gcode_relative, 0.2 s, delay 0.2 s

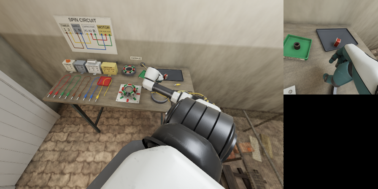R 368 -587 69, 27 -4 -96, -13 -99 0, 20, tips 15 22 124, 15 71 125, 7 44 74, -10 40 66, -22 39 60. Base. Head -49 52. Camera 39 -63 685, 40 -46 -79, -76 -65 0

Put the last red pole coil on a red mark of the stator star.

G91 G1 X-5.8 Y-44.3 Z-0.5 A0.7 B4.6 C0.9 S20.0
